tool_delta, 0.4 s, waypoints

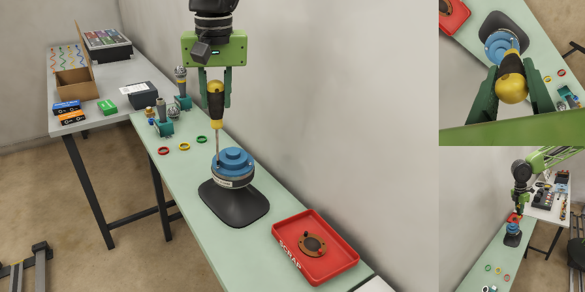R -12 245 497, 0 100 0, -100 0 -1, 33. Base. Camera 530, -1 57 82, 100 2 0

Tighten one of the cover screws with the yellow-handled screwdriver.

R499499499500500426467 B500500500
